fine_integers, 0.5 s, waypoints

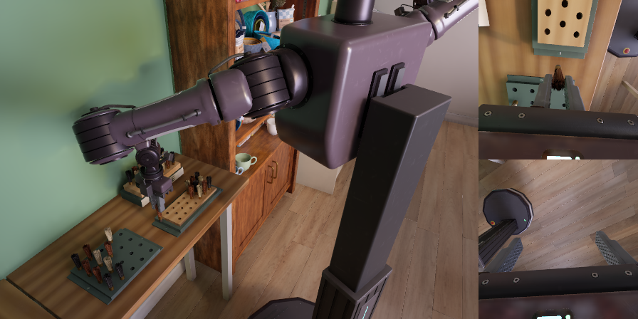R 192 -589 491, 0 0 -100, 0 -100 0, 110. L 422 328 121, 0 0 -100, -92 -39 0, 18. Base. Camera -357 598 839, 65 -51 -56, -61 -79 1
19224,-58902,49062,-31407,1,35,11000,42184,32797,12072,26177,-17367,-43,1787,0,0,0

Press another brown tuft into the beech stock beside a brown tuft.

19157,-58885,49089,-31403,13,31,11000,48493,22938,11572,26234,-17307,48,0,8,0,-4
